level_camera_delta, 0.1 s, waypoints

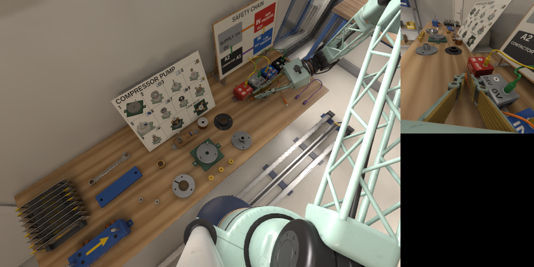R 316 811 590, -83 51 -23, -28 -3 96, 15. Base. Camera 840, 0 92 40, 100 0 0

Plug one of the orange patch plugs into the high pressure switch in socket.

R499502500500500499501 B501500500
